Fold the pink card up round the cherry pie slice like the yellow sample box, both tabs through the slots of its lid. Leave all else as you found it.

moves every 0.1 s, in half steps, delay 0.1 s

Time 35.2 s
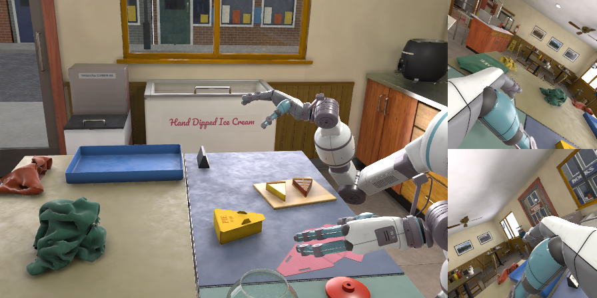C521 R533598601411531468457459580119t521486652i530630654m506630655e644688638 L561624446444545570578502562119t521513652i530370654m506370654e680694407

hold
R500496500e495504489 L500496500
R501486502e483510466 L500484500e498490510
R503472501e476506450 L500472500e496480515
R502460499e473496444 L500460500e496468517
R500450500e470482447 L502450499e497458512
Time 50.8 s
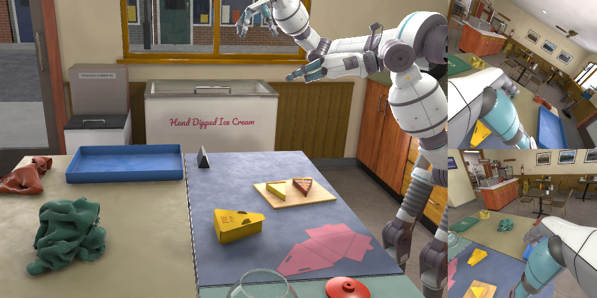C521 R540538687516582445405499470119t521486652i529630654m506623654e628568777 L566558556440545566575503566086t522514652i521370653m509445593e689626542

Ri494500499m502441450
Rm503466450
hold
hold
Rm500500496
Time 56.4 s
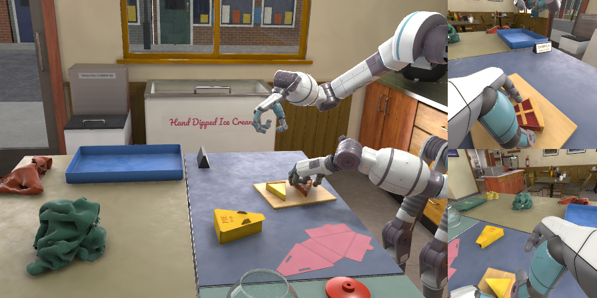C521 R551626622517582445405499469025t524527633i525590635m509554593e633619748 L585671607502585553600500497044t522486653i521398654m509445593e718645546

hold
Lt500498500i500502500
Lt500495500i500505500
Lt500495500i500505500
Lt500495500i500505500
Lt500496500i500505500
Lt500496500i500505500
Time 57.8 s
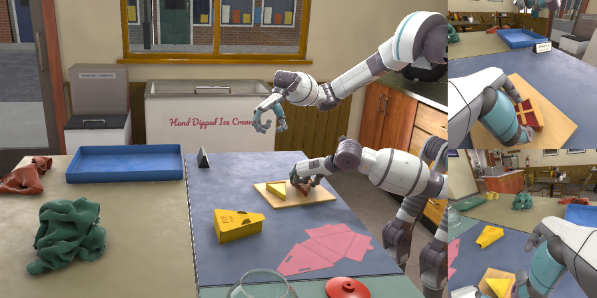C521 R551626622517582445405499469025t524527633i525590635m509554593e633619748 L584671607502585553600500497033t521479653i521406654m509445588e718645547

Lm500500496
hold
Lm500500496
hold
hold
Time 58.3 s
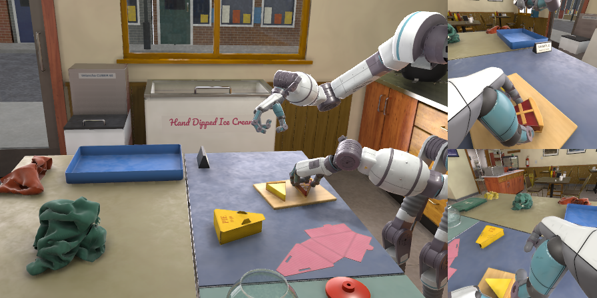C521 R551626622517582445405499469025t524527633i525590635m509554593e633619748 L584671607502585553600500497032t522479653i522407655m509445581e718645547

Lm500499498
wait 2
L500492500
L500484500
L501470497500498500500
L503462492502494499500t500490499i501510499
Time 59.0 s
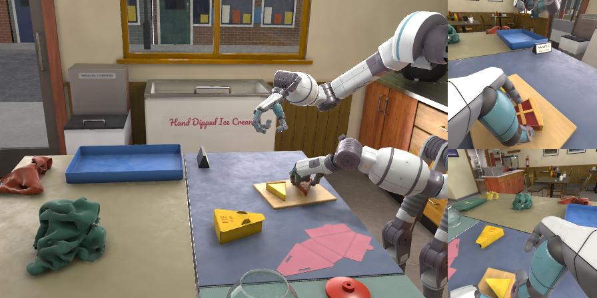C521 R551626622517582445405499469025t524527633i525590635m509554593e633619748 L584670608502585553600500497032t522478653i522407655m509444579e718645546

L505456481502486499500
L507456471500478500500
L510468463500470500500
L512482458500466500500
L513494455500464500500
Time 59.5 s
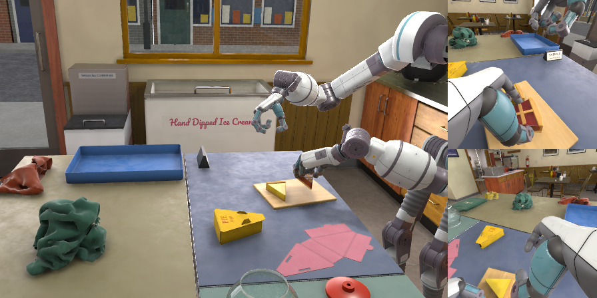C521 R551626622517582445405499469025t524527633i525590635m509554593e633619748 L586659600492584553599500516032t521478653i522407655m509444579e724647547

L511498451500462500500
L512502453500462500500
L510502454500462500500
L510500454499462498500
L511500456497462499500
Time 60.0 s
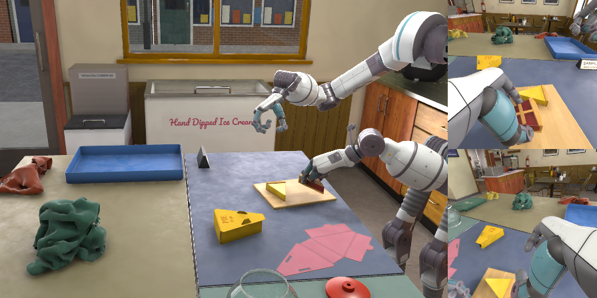C521 R551626622517582445405499469025t524527633i525590635m509554593e633619748 L588659589476584548589500545032t521478653i522407655m509444579e732652553

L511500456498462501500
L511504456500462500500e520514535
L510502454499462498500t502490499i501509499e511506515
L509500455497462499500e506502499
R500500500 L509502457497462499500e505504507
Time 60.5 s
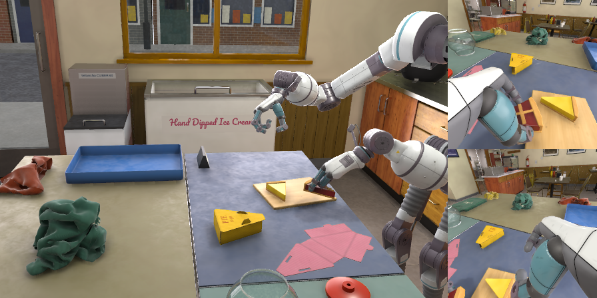C521 R551625622517582445405499469025t524527633i525590635m509554593e633618748 L591658576461584537569499573032t521478653i522407655m509444579e737656561

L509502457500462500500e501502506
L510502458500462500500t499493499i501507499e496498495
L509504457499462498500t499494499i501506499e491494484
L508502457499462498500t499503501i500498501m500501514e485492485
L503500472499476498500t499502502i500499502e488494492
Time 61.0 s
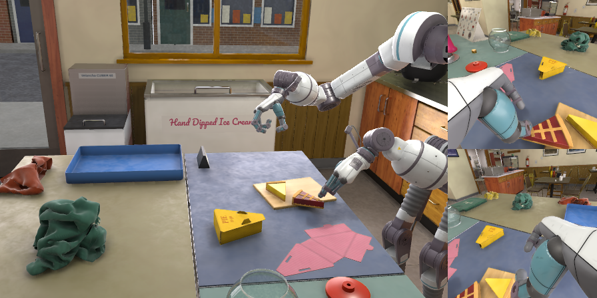C521 R551626622517582445405499469025t524527633i525590635m509554593e633619748 L594659564451584522539500592014t522466652i523419653m509444579e738656560

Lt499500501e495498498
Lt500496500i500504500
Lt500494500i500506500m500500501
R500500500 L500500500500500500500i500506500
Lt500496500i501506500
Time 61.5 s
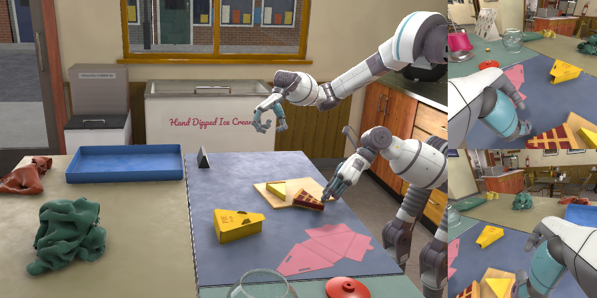C521 R551625622517582445405499469025t524527633i525590635m509554593e633618748 L594659560449585516529500596011t522465653i523420655m509445592e736655559

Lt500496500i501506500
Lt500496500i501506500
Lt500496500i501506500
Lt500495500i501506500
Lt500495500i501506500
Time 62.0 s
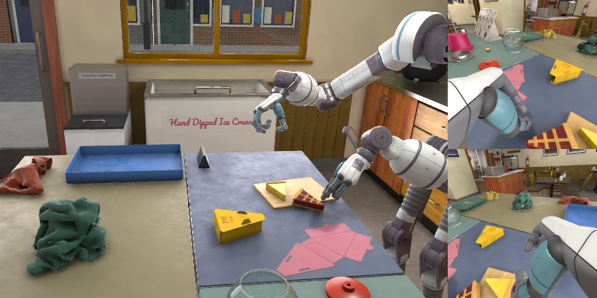C521 R551626622517582445405499469025t524527633i525590635m509554593e633618748 L594659560449585516529500596000t522458653i525430655m509446593e736655559

Lt499495500i500504500
Lt500502500i499494499
L498500505503502501500t500507500i498488500
L496502511505506502500t500510500i498486500
L495504518505510502500t500511500i499487500
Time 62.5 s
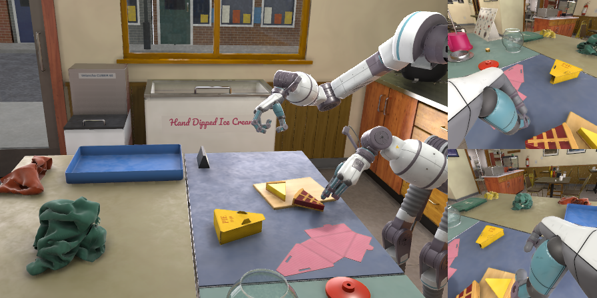C521 R551626622517582445405499469025t524527633i525590635m509554593e633618748 L594659560449584517530499595000t522457653i524429655m509446593e736655559

L493504523508514503500t500511500i499489500
L490504526511516504500t500512500i499489500
L488504527511518504500t500512500i498489500
L489506529511518504500t500512500i499489500
L489506529511516504500t500511500i499489500e504496485
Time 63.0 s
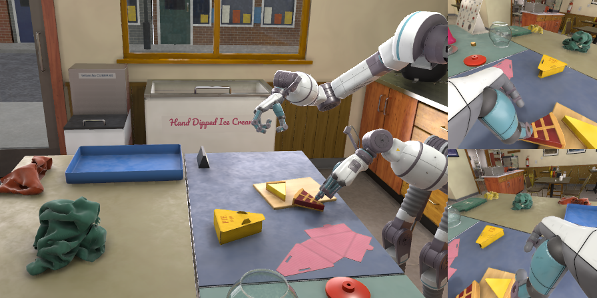C521 R551626622517582445405499469025t524527633i525590635m509554593e633618748 L591660567449581530542493591026t521474653i522410655m509446593e737655558

L492504526511516504500t500510500i500490500
L493502518509512505500t500507500
L495502513506508504500
hold
L499500503502502499500
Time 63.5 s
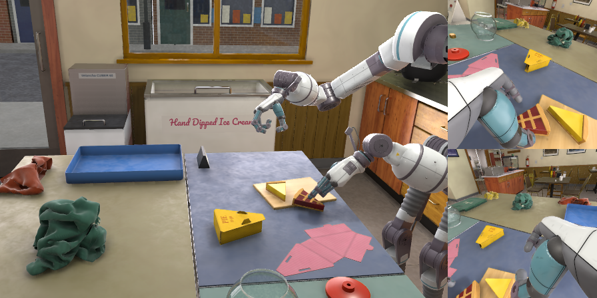C521 R551626622517582445405499469025t524527633i525590635m509554593e633618748 L589661574451576542553488584046t521488653i522396655m509446593e738654555

hold
hold
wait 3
L499500498
hold
hold
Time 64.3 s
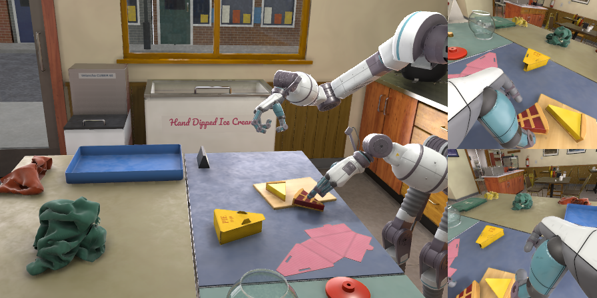C521 R551626622517582445405499469025t524527633i525590635m509554593e633618748 L589661574451576543553487584047t521488653i522396655m509446593e738654555

hold
L497502503t500498500i500499500
L493508505t500494500i500503500m500500499
L488514507t500499500i500500499m500500501
L484518509t500499500i500500499m500500501
L484520509t500502500i499500500
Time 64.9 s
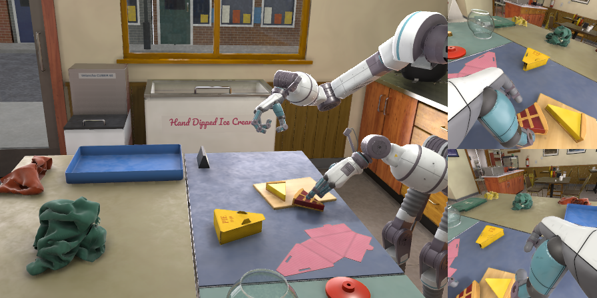C521 R551626622517582445405499469025t524527633i525590635m509554593e633618748 L587662575452576543553487584042t521485653i522398655m509446593e737654556

L486522508
L488528507i500501500
L491530508
L494528507
L493522505
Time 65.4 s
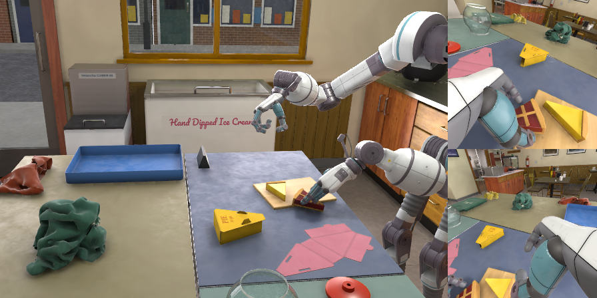C521 R551626622517582445405499469025t524527633i525590635m509554593e633618748 L584669577452576543553487584044t521486653i521398654m509446593e735655559

L495516502
L498510501
hold
hold
Lt500499500i500502500
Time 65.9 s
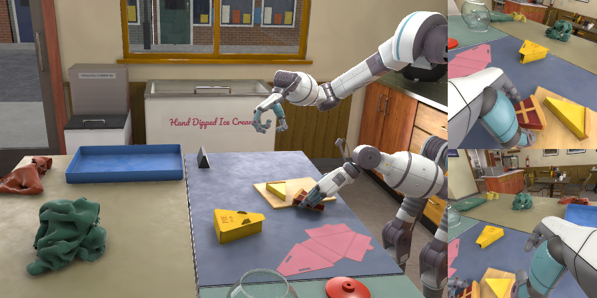C521 R551625622517582445405499469025t524527633i525590635m509554593e633618748 L583673577452576543553487584044t521486653i521398654m509446593e735655561

Lt500496500i500505500
Li500505500
Lt500496500i500505500
Lt500496500i500505500
Lt500496500i500505500
Lt500496500
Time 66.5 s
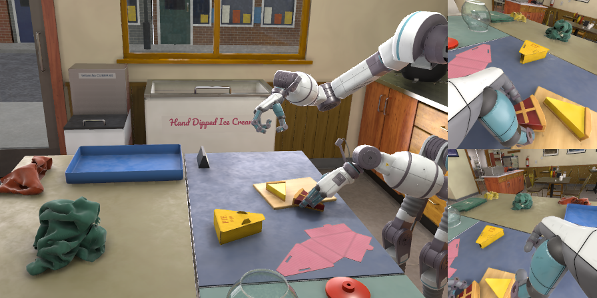C521 R551626622517582445405499469025t524527633i525590635m509554593e633618748 L583673577451576543553487584036t522481654i521404654m509446593e735655561

Lt500499500i500501500m500500499
Lt500496499i500504499m500500498
Lt501493499i501508499m500501496
Lt501491499i501509499m500501496
Lt501490499i501510499m500500496
Lm500500496
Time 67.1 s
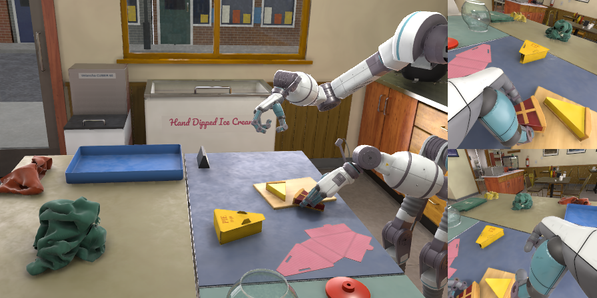C521 R551626622517582445405499469025t524527633i525590635m509554593e633618748 L583673577452576543553487584031t521479653i522408654m509446589e735655561

Lm500500496
Lm500500496
hold
Lm500500496
hold
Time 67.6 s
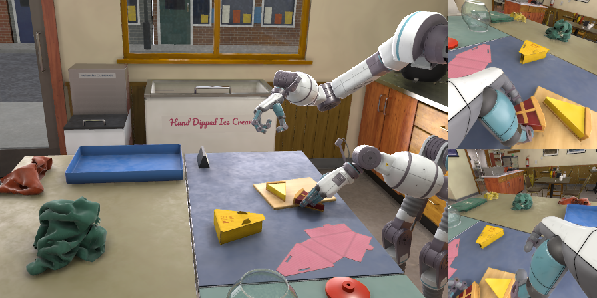C521 R551625622517582445405499469025t524527633i525590635m509554593e633618748 L583673577451576543553487584030t521478653i522409654m509446583e735655561

L500496500498500501500e497498493
L500494500496500500500m500499498
L502488499488500497500
L502482499483500496500
L502480499482500495500
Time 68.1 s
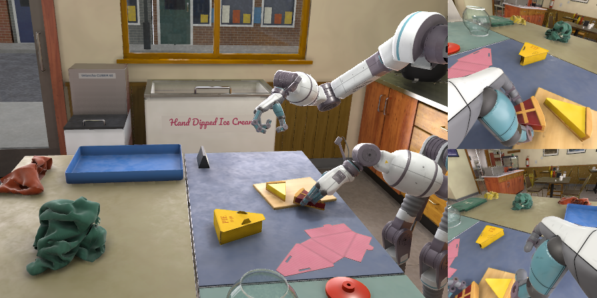C521 R551625622517582445405499469025t524527633i525590635m509554593e633618748 L583670577453580537553493584030t521478653i522409654m509445579e734655560

L502482499482500495500
L500484500486500497500
L500490500493500499500
L502496499497500499500
Lt501490499i501509499m500499499
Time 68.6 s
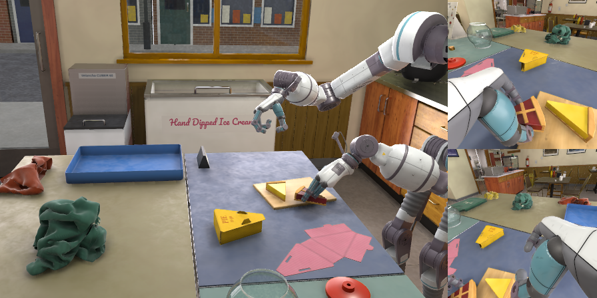C521 R551626622517582445405499469025t524527633i525590635m509554593e633619748 L583667576455585529553500585030t521478653i522409654m509445579e731654559

L500500500
hold
hold
L502500495500496500500
L505500487500492500500e502500499
L509500476500482500500e501496488
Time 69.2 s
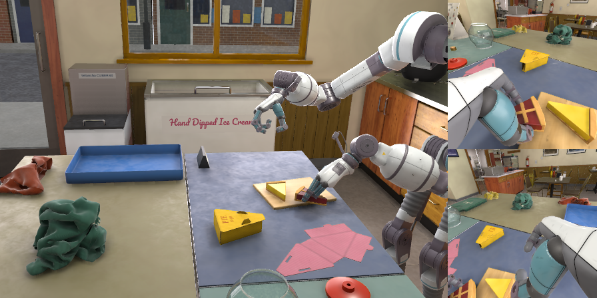C521 R551626622517582445405499469025t524527633i525590635m509554593e633619748 L584668576454585528551500586030t522477653i522409654m509444578e731654560

L511500465500474500500e498492481
L513500455500468500500e498498496
L515500450500464500500e497504514
L516500452499462498500e492502508
L515498450499462498500e485494491
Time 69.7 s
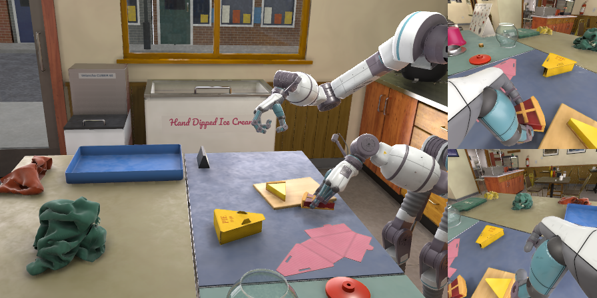C521 R551626622517582445405499469025t524527633i525590635m509554593e633619748 L587668564449584515527500596030t522477653i522409654m509444578e731654559

L514500448499462498500e484494494
L513500446500462500500e482492493
L514500448500462500500e477490488
L513500446499462498500e477492497
L512500449499462498500e475498513
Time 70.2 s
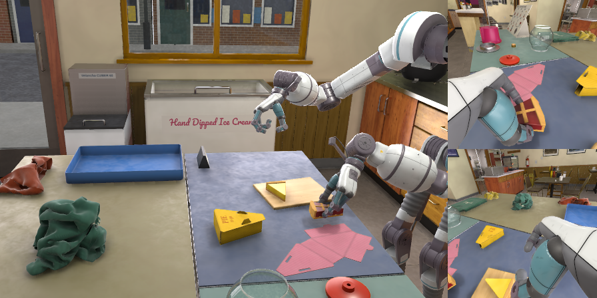C521 R551626622517582445405499469025t524527633i525590635m509554593e633618748 L592668550447584497493499600030t522477653i522409654m509444578e728652556

L512500449499462498500e474500520
L512502449499462498500e472498521
L512500447499462498500e469496520
L512498447500460500500e466494517
L512502449500462500500
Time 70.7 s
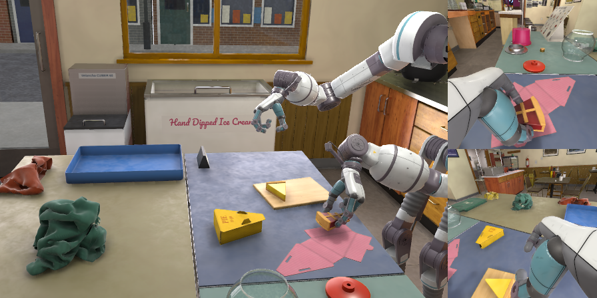C521 R551625622517582445405499469025t524527633i525590635m509554593e633618748 L596667535451585479459500591030t522477653i522409654m509444578e721652560

L510500454499466498500
L507500462499470498500
L506500473499478498500
L504500483500488500500
L501498493500494500500
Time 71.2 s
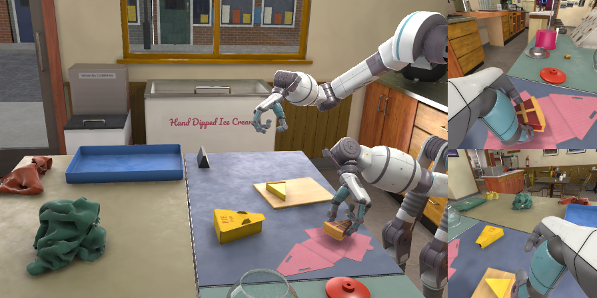C521 R551626622517582445405499469025t524527633i525590635m509554593e633618748 L598668524459585467437500578030t522477653i522409654m509444578e714650563

hold
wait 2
L500502500
L500506500
L500512500
L499516498
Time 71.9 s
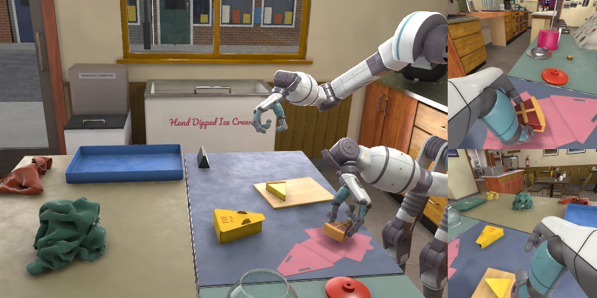C521 R551626622517582445405499469025t524527633i525590635m509554593e633618748 L599668524459585466436500577030t522477653i522409654m509444578e713650564

L497520499500498500500
L498522501
L500522500e502500499
L500518500e503500497
L500510500
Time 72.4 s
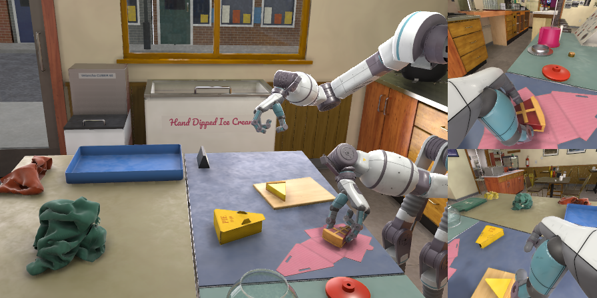C521 R551626622517582445405499469025t524527633i525590635m509554593e633618748 L598674524460585466435500576030t522477653i522409654m509444578e714650565

L500506500500498500500
hold
L500502500500500500500
hold
hold
